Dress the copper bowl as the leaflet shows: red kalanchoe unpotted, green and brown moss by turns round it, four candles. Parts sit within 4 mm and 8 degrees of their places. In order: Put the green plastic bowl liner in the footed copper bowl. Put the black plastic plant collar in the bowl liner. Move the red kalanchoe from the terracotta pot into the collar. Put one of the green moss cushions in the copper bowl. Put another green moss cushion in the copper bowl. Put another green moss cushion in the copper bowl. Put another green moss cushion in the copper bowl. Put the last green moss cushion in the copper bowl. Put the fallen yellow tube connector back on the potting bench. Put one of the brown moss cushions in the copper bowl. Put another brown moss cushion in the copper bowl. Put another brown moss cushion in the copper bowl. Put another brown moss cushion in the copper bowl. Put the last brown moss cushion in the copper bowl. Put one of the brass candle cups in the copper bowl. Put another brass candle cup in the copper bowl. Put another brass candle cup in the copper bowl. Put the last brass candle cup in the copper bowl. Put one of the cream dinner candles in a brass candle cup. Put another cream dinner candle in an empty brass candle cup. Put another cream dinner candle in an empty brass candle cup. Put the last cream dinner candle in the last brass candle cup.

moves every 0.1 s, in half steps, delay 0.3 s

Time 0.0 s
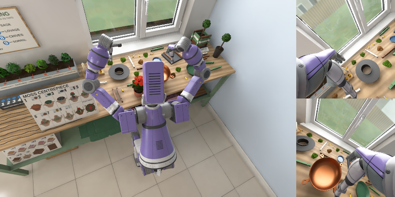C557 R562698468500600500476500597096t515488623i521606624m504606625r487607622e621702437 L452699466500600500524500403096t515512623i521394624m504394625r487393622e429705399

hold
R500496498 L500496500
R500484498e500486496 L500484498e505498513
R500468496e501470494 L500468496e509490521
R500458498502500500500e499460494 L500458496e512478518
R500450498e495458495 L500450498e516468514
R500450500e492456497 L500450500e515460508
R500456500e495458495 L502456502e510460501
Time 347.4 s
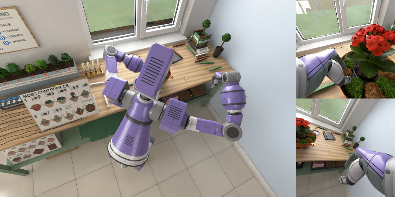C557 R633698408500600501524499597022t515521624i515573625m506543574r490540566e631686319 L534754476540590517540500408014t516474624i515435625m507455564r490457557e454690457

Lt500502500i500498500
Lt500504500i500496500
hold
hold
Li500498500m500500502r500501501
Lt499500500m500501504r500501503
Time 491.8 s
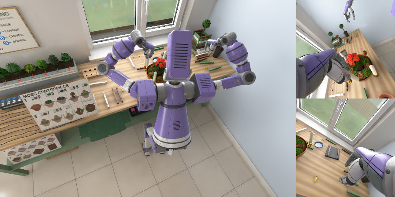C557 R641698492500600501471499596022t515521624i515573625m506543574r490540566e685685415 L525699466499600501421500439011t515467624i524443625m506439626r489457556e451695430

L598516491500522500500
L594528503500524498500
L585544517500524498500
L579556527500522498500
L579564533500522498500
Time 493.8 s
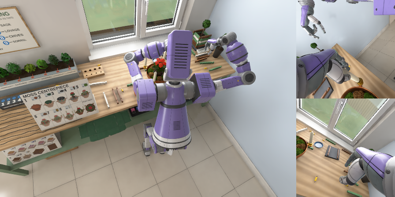C557 R641698492500600501471499596022t515521624i515573625m506543574r490540566e685686415 L582724472500600500401500485011t515467624i524443625m506439626r489457556e491705459

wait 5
L500502500
L500506500
L500510500
L500512500
L500512500
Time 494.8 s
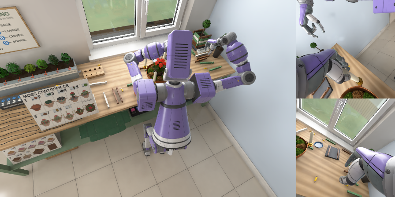C557 R641698492500600501471499596022t515521624i515573625m506543574r490540566e685685415 L582725472500600500401500485011t515467624i524443625m506439626r489457556e491705459

L500510500
L500512500
L500512500
L500512500
L500510498
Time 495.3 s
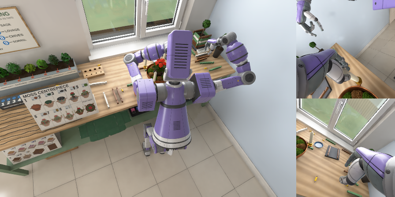C557 R641698492500600501471499596022t515521624i515573625m506543574r490540566e685685415 L582728472500600500401500485011t515467624i524443625m506439626r489457556e490707459

L500508498
L500500500
hold
L500500502
hold
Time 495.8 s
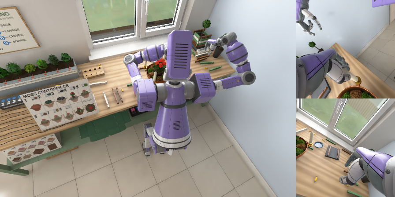C557 R641698492500600501471499596022t515521624i515573625m506543574r490540566e685685415 L582730471500600500401500485011t515468624i524444625m506439625r489457556e490709459

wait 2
Lt501492498i499504499m500506498
Lt500498500i500501500m500502500
Lt500501500i500499500m500499500
Lt500501500i500498500m500498500
Lt500501500i500498500
Lt500502500i500497500m500497500
Lt500506500i500492500m500494500r500501502
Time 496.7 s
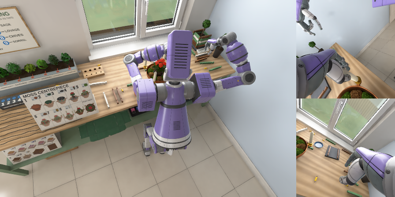C557 R641698492500600501471499596022t515521624i515573625m506543574r490540566e685685415 L582730471500600500401500485014t515469625i524443625m506438626r489457556e490709459

Lt500511500i500486500m500490500r500501505
Lt500508500
Lr501501505
Lr501501505
Lt500501500r501501505
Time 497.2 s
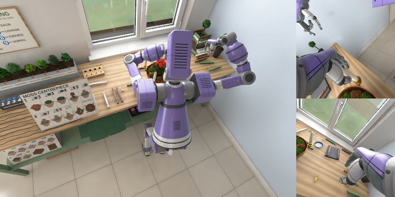C557 R641698492500600501471499596022t515521624i515573625m506543574r490540566e685685415 L582730471500600500401500485032t515477625i524431626m507429626r489458559e490709459

hold
hold
hold
hold
hold
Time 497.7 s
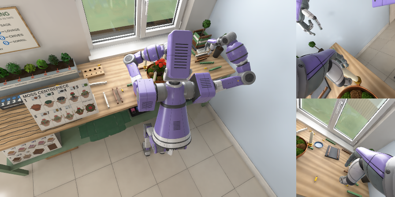C557 R641698492500600501471499596022t515521624i515573625m506543574r490540566e685685415 L582730472500600500401500485038t515480624i524427626m507426626r490459566e490709459

hold
L500494500
L500466500
L500442500
L500438498
L500448498
L500470500
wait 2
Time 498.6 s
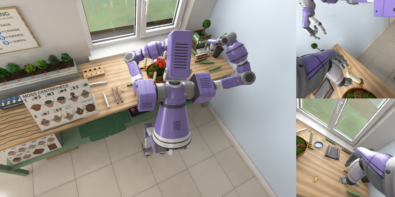C557 R641698492500600501471499596022t515521624i515573625m506543574r490540566e685685415 L582720471500600500401500485038t515480624i524427626m507426626r490459566e492703460

L506498498
L530488487t500505500i499494500m500495500
L559478476t500511500i499489500m500489500
L581472469
L591468463i500494500m500494499
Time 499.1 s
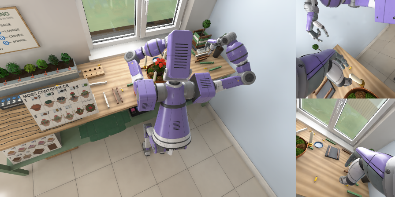C557 R641698492500600501471499596022t515521624i515573625m506543574r490540566e685685415 L583716471500600500401500485038t515480624i524427626m507426626r490459566e493700460

Re500500500 L595466459e580440499
L593466461e570418488
L577472469e553416480
L559480476e539430477
L532488487e520466487
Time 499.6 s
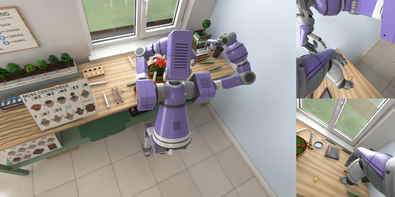C557 R641698492500600501471499596022t515521624i515573625m506543574r490540566e685685415 L604709463499600500401499485059t515490624i523416626m507416625r490459566e512690462

Le504490496
L498500502
hold
hold
hold
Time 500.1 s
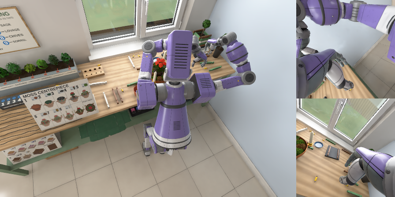C557 R641698492500600501471499596022t515521624i515573625m506543574r490540566e685685415 L617704457499600500401499485060t515491624i523416626m507415625r490459566e522675458

hold
hold
hold
hold
hold
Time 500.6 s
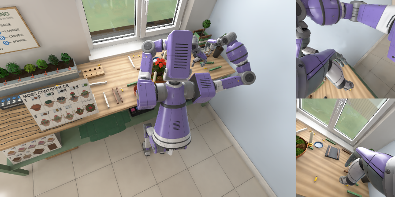C557 R641698492500600501471499596022t515521624i515573625m506543574r490540566e685685415 L617704457500600500401500485060t515491624i523416626m507415625r490459566e521676458

hold
hold
hold
